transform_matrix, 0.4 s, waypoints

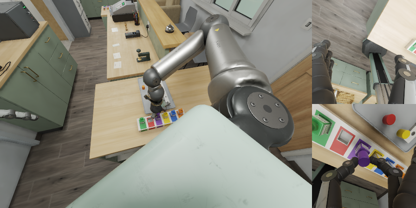R 352 -250 972, 1 -9 -100, 27 -96 9, 18, tips 0 -19 145, 23 97 134, 0 17 147, -23 98 133. L 491 269 1253, 0 0 -100, 0 -100 0, 126, tips 0 76 145, 23 -74 147, 0 -74 147, -23 -74 147. Base. Head -38 57. Camera 110 -43 1576, 43 -34 -84, -62 -79 0
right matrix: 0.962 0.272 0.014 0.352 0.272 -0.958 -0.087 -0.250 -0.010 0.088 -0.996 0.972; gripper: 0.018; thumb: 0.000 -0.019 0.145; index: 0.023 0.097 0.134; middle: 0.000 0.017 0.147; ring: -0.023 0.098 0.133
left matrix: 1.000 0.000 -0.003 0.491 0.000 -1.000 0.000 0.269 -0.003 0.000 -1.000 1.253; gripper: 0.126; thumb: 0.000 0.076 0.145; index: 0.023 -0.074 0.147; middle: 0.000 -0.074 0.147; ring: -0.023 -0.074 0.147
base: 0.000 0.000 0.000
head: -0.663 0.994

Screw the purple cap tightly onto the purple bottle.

right matrix: 0.780 -0.622 -0.059 0.352 -0.625 -0.778 -0.067 -0.251 -0.004 0.090 -0.996 0.971; gripper: 0.003; thumb: 0.000 -0.002 0.138; index: 0.023 0.088 0.140; middle: 0.000 -0.008 0.134; ring: -0.023 0.088 0.140
